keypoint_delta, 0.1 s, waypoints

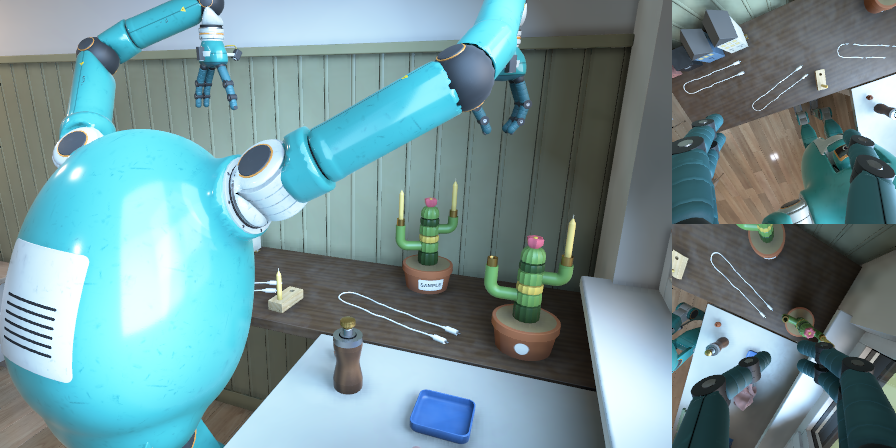R 321 98 962, 3 100 2, 99 -4 10, 28, tips 0 -23 145, 12 22 147, -12 22 147. L -303 63 1247, 0 100 0, 70 0 -71, 126, tips 0 75 145, 12 -74 147, -12 -74 147. Base. Camera 1319, 0 30 95, 100 1 0

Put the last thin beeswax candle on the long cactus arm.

R472506512494500491499500511t500500500i500501500m500500500 L499501500502499500500501498 B500500500
